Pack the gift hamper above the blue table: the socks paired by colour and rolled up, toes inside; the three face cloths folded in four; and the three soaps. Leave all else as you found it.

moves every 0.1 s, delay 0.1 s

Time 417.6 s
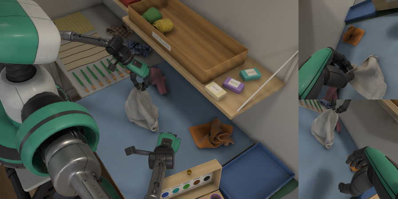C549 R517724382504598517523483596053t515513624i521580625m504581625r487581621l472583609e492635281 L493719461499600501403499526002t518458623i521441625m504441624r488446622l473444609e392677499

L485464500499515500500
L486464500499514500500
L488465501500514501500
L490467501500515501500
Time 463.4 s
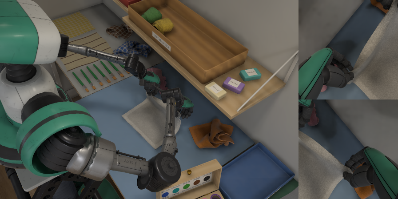C549 R535747443493599492565510575000t516542623i522557625m504556625r487551621l472554609e511689344 L506753483491600497406490467001t516458623i521442625m504443625r488448622l472446609e404688491

R494500495503500498500 L495499496501500497500
R489500491504499496500 L491499493502499495500
R486501489505499495500 L489500491502499493500
R485502488506499495500 L489500490502499493500
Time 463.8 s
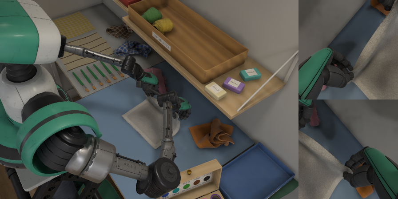C549 R532747440499600498565502576000t516542623i522557625m504556625r487551621l472554609e510691337 L503753480498600499406497466001t516458623i521442626m504443625r488448622l472446609e399689491

R485502488507499495500 L488500490502499493500
R485504487507498495500 L487501489503499492500
R485507487508498494500 L486502488503498490500
R485509487508498494500 L485504487503497490500e479505497
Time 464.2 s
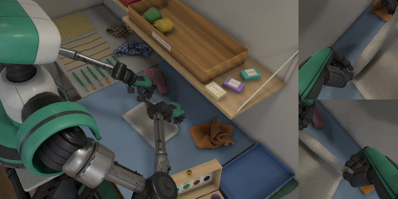C549 R526749435507599509563489577000t516542623i522557625m504556625r487551621l472554609e507693327 L498754476509599504407510464001t516458623i521441626m504443625r488448622l472446609e390691491

R485510487508498494500 L486505487503498490500
R486510488508498494500 L487506489504498491500
R488511489508499494500 L488507490503498492500
R489511491506499495500 L489507491503498493500
